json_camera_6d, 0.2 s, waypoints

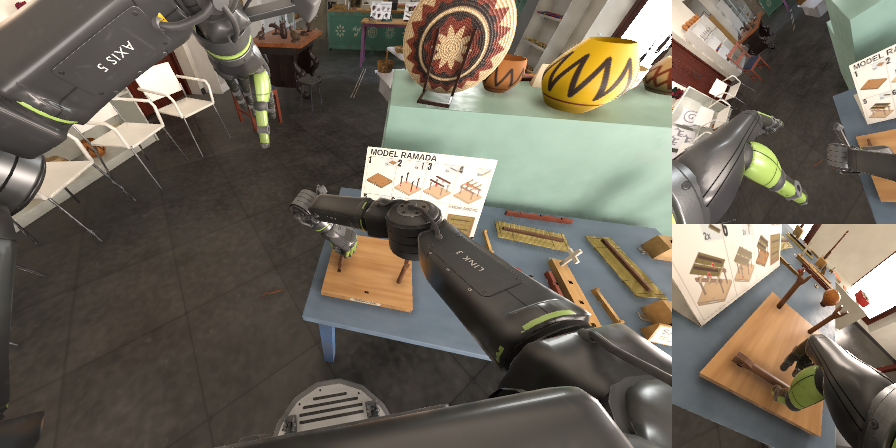R 23 86 732, -2 67 74, 98 16 -12, 14, tips 15 27 124, 15 67 125, 6 43 74, -10 40 66, -21 39 59. L -129 -184 417, 0 67 74, 14 73 -67, 96, tips 15 12 123, 21 -106 124, 4 -106 125, -13 -107 122, -28 -104 102. Base. Head -8 48. Camera 1422, 0 -67 -74
{"right": {"position": [0.023, 0.086, 0.732], "rotation": [0.202, -0.725, 0.658, 0.979, 0.161, -0.124], "gripper": 0.014, "thumb": [0.015, 0.027, 0.124], "index": [0.015, 0.067, 0.125], "middle": [0.006, 0.043, 0.074], "ring": [-0.010, 0.040, 0.066], "little": [-0.021, 0.039, 0.059]}, "left": {"position": [-0.129, -0.184, 0.417], "rotation": [0.990, -0.103, 0.095, 0.140, 0.733, -0.665], "gripper": 0.096, "thumb": [0.015, 0.012, 0.123], "index": [0.021, -0.106, 0.124], "middle": [0.004, -0.106, 0.125], "ring": [-0.013, -0.107, 0.122], "little": [-0.028, -0.104, 0.102]}, "base": [0.000, 0.000, 0.000], "head": [-0.140, 0.832]}

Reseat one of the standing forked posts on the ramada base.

{"right": {"position": [0.022, 0.097, 0.746], "rotation": [0.201, -0.725, 0.659, 0.979, 0.163, -0.120], "gripper": 0.012, "thumb": [0.016, 0.027, 0.124], "index": [0.015, 0.067, 0.125], "middle": [0.006, 0.043, 0.073], "ring": [-0.010, 0.041, 0.065], "little": [-0.021, 0.040, 0.059]}, "left": {"position": [-0.128, -0.184, 0.417], "rotation": [0.990, -0.103, 0.095, 0.140, 0.734, -0.665], "gripper": 0.096, "thumb": [0.015, 0.012, 0.123], "index": [0.021, -0.106, 0.124], "middle": [0.004, -0.106, 0.125], "ring": [-0.013, -0.107, 0.122], "little": [-0.028, -0.104, 0.102]}, "base": [0.000, 0.000, 0.001], "head": [-0.140, 0.832]}
